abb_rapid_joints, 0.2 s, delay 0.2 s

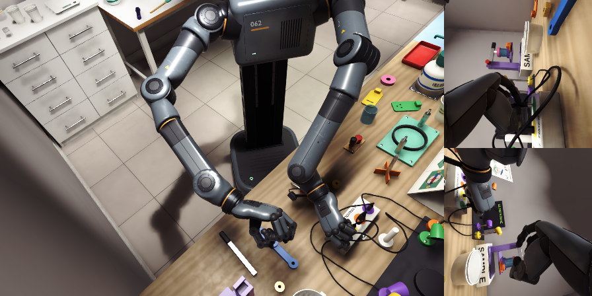R joints 58 54 -68 71 5 19 28, 778 -138 205, 79 22 -56, 7 89 46, 10, tips 17 28 107, 26 65 109, 6 44 75, -13 40 67. L joints 95 10 -122 52 -140 65 -109, 742 78 66, 42 69 -59, -90 27 -33, 0, tips 17 -33 108, 25 -55 109, 6 -45 63, -14 -43 57. Torso joints 636. Base. Camera 996 -217 911, -60 -2 -80, 11 99 -12
T_ROB_R: MoveAbsJ [57.8,54.3,-68.1,71.5,4.8,18.7,27.6], vmax, fine, tool0;
T_ROB_R: g_MoveTo 10.1;
T_ROB_R: Set_thumb [17.5,27.8,107.5];
T_ROB_R: Set_index [25.6,65.0,108.8];
T_ROB_R: Set_middle [5.6,43.7,74.8];
T_ROB_R: Set_ring [-13.1,39.9,66.7];
T_ROB_L: MoveAbsJ [94.6,10.2,-121.5,51.9,-140.0,65.1,-108.8], vmax, fine, tool0;
T_ROB_L: g_MoveTo 0.2;
T_ROB_L: Set_thumb [16.8,-33.1,107.6];
T_ROB_L: Set_index [24.6,-54.7,109.1];
T_ROB_L: Set_middle [5.6,-44.9,63.5];
T_ROB_L: Set_ring [-13.6,-43.1,56.5];
Set_torso [635.7];
Set_base [0.0,0.0,0.0];

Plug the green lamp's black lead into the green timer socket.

T_ROB_R: g_MoveTo 9.9;
T_ROB_R: Set_thumb [17.4,28.0,107.5];
T_ROB_R: Set_index [25.5,65.0,108.9];
T_ROB_R: Set_middle [5.6,44.1,75.3];
T_ROB_R: Set_ring [-13.4,39.9,66.8];
T_ROB_L: MoveAbsJ [94.0,10.0,-121.6,50.9,-140.3,64.5,-108.9], vmax, fine, tool0;
T_ROB_L: g_MoveTo 0.0;
T_ROB_L: Set_thumb [18.8,-38.5,105.4];
T_ROB_L: Set_index [24.7,-49.1,106.2];
T_ROB_L: Set_ring [-13.4,-42.5,56.2];
